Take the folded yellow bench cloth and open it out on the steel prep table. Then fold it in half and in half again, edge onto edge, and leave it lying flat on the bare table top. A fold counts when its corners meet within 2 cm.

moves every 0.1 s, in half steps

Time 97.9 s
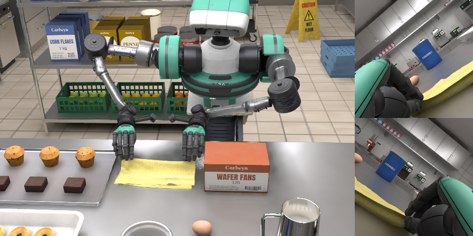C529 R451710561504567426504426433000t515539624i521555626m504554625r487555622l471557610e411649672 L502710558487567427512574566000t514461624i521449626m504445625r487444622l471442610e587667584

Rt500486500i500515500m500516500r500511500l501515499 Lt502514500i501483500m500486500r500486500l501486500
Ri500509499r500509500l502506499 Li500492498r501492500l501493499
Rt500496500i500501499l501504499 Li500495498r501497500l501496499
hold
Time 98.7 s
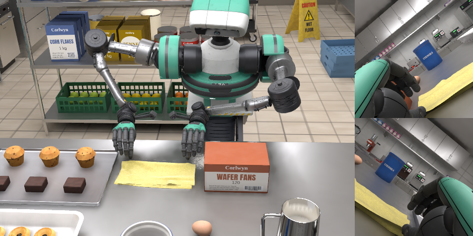C529 R451708565504567426504426433024t515527624i521566625m504566625r487567622l472569609e412645674 L503708561487567427512574566024t515473624i521434625m504433625r487433622l472431609e587667584

R498430527 L507428527e506468499
R500450516 L504450516e506474499
R501482504 L501482506e500490500
R500500498 Le500500500
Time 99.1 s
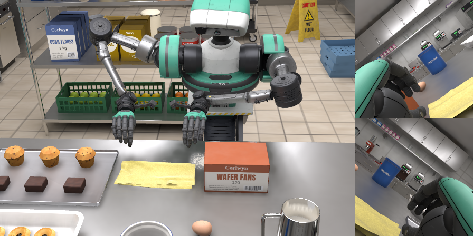C529 R451699568504567426504426433024t515527624i521566625m504566625r487567622l472569609e416635679 L504699564487567427512574566024t515473624i521434625m504433625r487433622l472431609e589662584

hold
R502500500500498500500t500497500i500503500m500503500r500503500l500503500 L500498500502502500500
R505498495505492503500 L507484502508502498500
R510498489508486506500 L513468501516502498500
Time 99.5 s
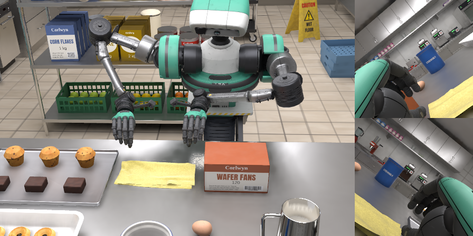C529 R452699567506569428508427432029t515525624i521569625m504569625r487569622l472572609e416635679 L504697564487570430513571569024t515473624i521434625m504433625r487433622l472431609e590662584

R516498482513478509500 L517452502524504496500e541474498
R521498478515472513500 L521444501529506493500e548468501
R523498476516472515500 L523440503533506492500e548472505
R521496476516472515500 L527438502533504494500e547474507
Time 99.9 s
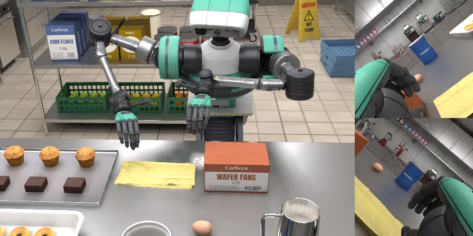C529 R457699563512577438528437428030t515524624i521569625m504569625r487570622l472572609e416636678 L509686565488584447519554582024t515473624i521434625m504433625r487433622l472431609e599656584

R521498476517472512500 L531442501532504494500
R521500476517472512500 L536448497531508492500
R522498474515470513500 L548452492527516491500
R523498476516470515500 L557458488521522493500
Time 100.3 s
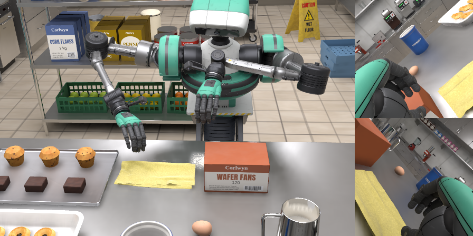C529 R461699558517585451549449429030t515524624i521569625m504569625r487570622l472572609e412648675 L518675565490594467529534589024t515473624i521434625m504433625r487433622l472431609e611653587

R525498477516470515500 L567464486518526491500
R525500477518472514500 L576468481518526491500
R525500475517472512500 L579470478518526491500
R522500474516472515500 L577472479517526494500e572502542
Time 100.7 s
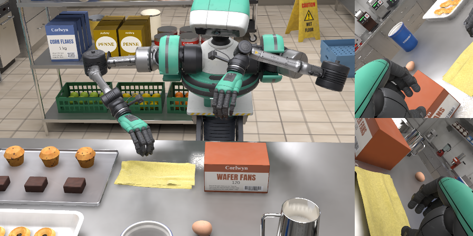C529 R466700553517592466568464436030t515524624i521569625m504569625r487570622l472572609e410663663 L534669562491598482548520586024t515473624i521434625m504433625r487433622l472431609e629654594

R522498474516470515500 L562478485513522495500e556500536
R523498476518470514500 L543482490509516496500
R523500478518472514500 L521490495
R523500478516472515500
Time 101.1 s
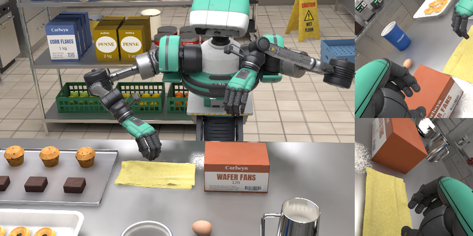C529 R471700549513597481583479449030t515524624i521569625m504569625r487570622l472572609e414676646 L542666560492599488556514581024t515473624i521434625m504433625r487433622l472431609e638654599

R525500475516472515500
R523500478516470515500 L498502500500500500500
R520502483518470514500
R517506486515472513500
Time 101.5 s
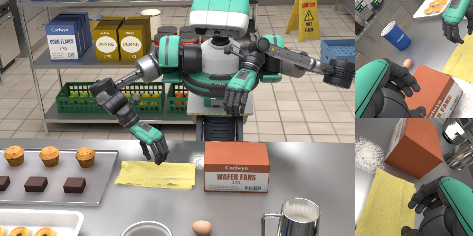C529 R476700545506600496594493467030t515524624i521569625m504569625r487570622l472572609e423680628 L542666560492599488556514581024t515473624i521434625m504433625r487433622l472431609e638654599

R515522486510470514500 L500498502
R514536488505470513500
R509538494504474509500
R504530499501482506500 L500500500
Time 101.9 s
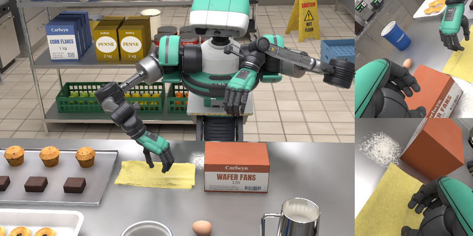C529 R478707543499600501599501487030t515524624i521569625m504569625r487570622l472572609e430680619 L542666560492599488556514581024t515473624i521434625m504433625r487433622l472431609e638654599

R500516500499490504500
hold
R500498500500500500500
hold
R499504502
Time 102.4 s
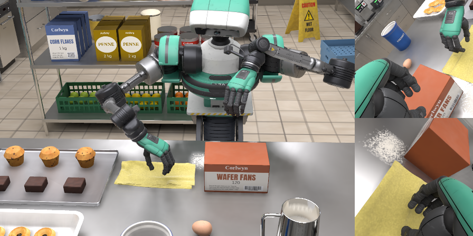C529 R478708543498600501599502489030t515524624i521569625m504569625r487570622l472572609e431681618 L542666560492599488556514581024t515473624i521434625m504433625r487433622l472431609e638654599

R493522506
R490536509
R492536508
R497528505
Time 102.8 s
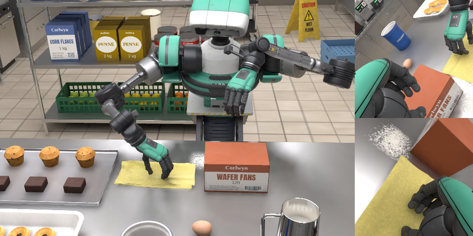C529 R476715544498600501599502489030t515524624i521569625m504569625r487570622l472572609e430683620 L542666560492599488556514581024t515473624i521434625m504433625r487433622l472431609e638654599

R500520500
R500516500
hold
R496512501i500502501m500502501
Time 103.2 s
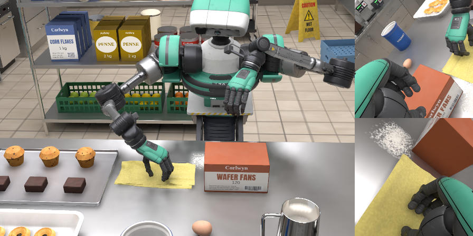C529 R476716544498600500599502489029t515524624i521567625m504568625r487570622l472572609e430683621 L542666561492599488556514581024t515473624i521434625m504433625r487433622l472431609e638654599

R496510501
Ri500503501
R498510500m500502501
Ri500503501
Rm500503501
hold
Rt500503500i500499500m500498500r500496500l500496500
Rt500504500i500496500m500496500r500494500l500495500
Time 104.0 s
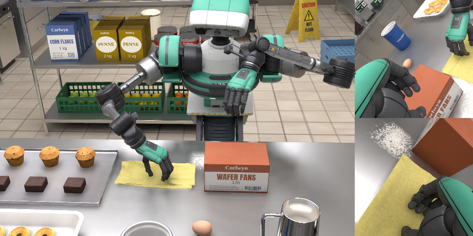C529 R476716544499600500599501489029t515524624i521568625m504569625r487570622l472572609e430683621 L542666561492599488556514581024t515473624i521434625m504433625r487433622l472431609e638654599

R498512500t500504500m500495500l500495500
Rt500504500i500496500m500496500r500494500l501494500
Rt500504500i500497500m500496500r500494500l501494500
R496512499t500504500i500497500m500496500r500494500l500495500
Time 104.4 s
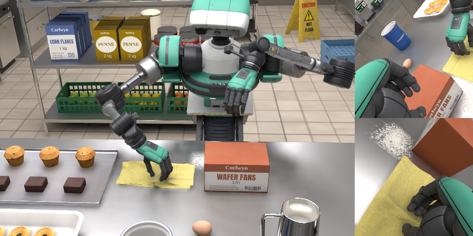C529 R476716544498600500599502489019t515529624i521563625m504563625r487561622l473564609e430683621 L542666561492599488556514581024t515473624i521434625m504433625r487433622l472431609e638654599

Rt500504500i500497501m500496501r500494500l500495500
Rt500504500m500496501r500494500l500495500
Rt500504500i500497501m500496501r500494500l500495500
Rt500504500i500496500m500495500r500494500l500495500
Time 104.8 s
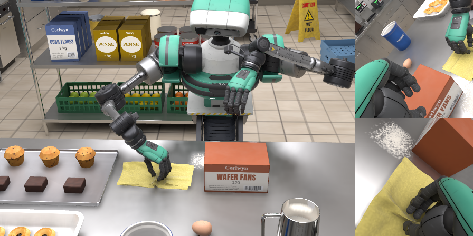C529 R476716544498600500599502489010t515534624i521558625m504557625r487554622l472558609e430683621 L542666561492599488556514581024t515473624i521434625m504433625r487433622l472431609e638654599

Rt500505500i500496500m500495500r500494499l500495500
Rt500505500i501496500m500495500r500494499l500494500
Rt500505500i501497500m500495500l500494500
R498512500t500506500i500496500m500495500
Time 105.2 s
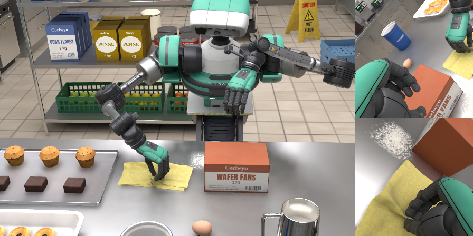C529 R476716544498600500599502489001t515537625i521554625m504552625r487547621l472551610e430683621 L542666561492599488556514581024t515473624i521434625m504433625r487433622l472431609e638654599

R498508500t500502499i500496500m500495500
R498498500i500495500
R498482500i500495499
R498456500t500507499i500499499m500499499
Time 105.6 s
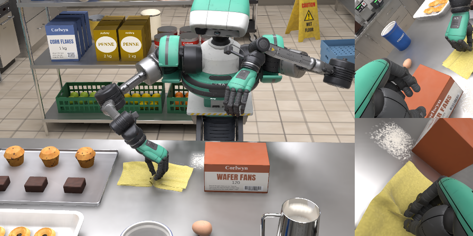C529 R476715544497600501599503489000t515536625i521550626m504548626r487547621l472549609e430683620 L542666560492599489556514581024t515473624i521434625m504433625r487433622l472431609e638654599

R500444500t501511497i499497498m500498498
R502462500t501516496i499495498m500497498
Rt501515495m501496498
hold
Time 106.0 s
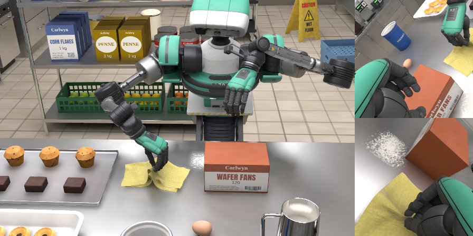C529 R476707544498600500599502489000t515539625i521552626m503549626r487547621l472549609e430680619 L542666560492599488556514581024t515473624i521434625m504433625r487433622l472431609e638654599

hold
Ri499493497
R500498502
R500486500500502498500
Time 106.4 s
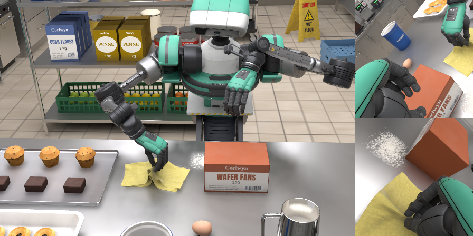C529 R476707544498600501599502489000t515539625i521552626m504549626r487547621l472549609e430680619 L542666560492599488556514581024t515473624i521434625m504433625r487433622l472431609e638654599

R498468499498504492500
R497446495497506488500
R496428493498508484500
R500418490497510480500
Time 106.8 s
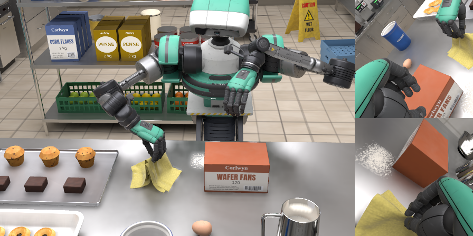C529 R476694543508600499598492484000t515539625i521552626m504549626r487547621l472549609e429678619 L542666560492599488556514581024t515473624i521434625m504433625r487433622l472431609e638654599

R505418486497512480500
R514430480495516481500
R523452476493524479500
R532470472491530480500
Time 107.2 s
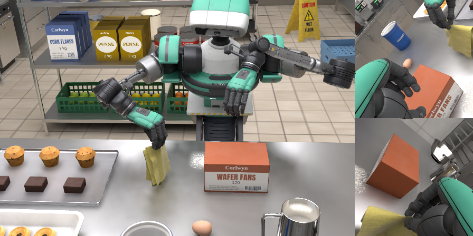C529 R480681538522597492593477471000t515539625i521552626m504549626r487547621l472549609e429675618 L542666560492599488556514581024t515473624i521434625m504433625r487433622l472431609e638654599

R539482468491532482500
R543486465489532482500
R544488462489530482500
R541490465489530482500
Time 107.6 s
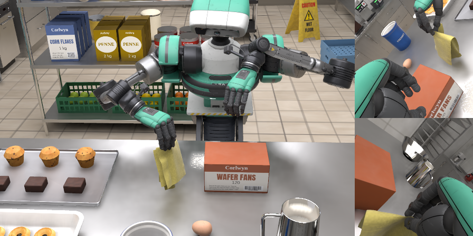C529 R489678530531593480580463453000t515539625i521552626m504549626r487546621l472549609e429678619 L542666560492599488556514581024t515473624i521434625m504433625r487433622l472431609e638654599

R536492472489532482500
R518504491489530480500
R495522514485526479500
R476538535483522480500
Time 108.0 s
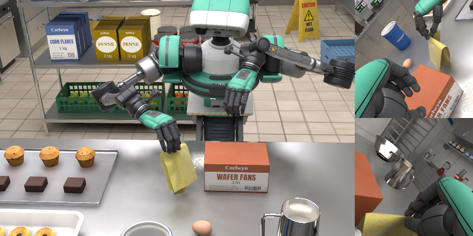C529 R492680528538585464562448442000t515539625i521552626m504549626r487547621l472549609e425682626 L542666560492599489556514581024t515473624i521434625m504433625r487433622l472431609e638654599

R462550548483514482500
R459558551486508485500
R459560549489506488500
R459562549491506490500
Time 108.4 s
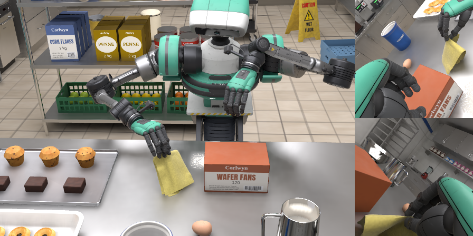C529 R483692539543577453552436444000t515539625i521552626m504549626r487546621l472549609e416684647 L542666560492599489556514581024t515473624i521434625m504433625r487433622l472431609e638654599

R459564549491504490500
R460560547491504490500
R463554544492504492500
R463548542492504494500
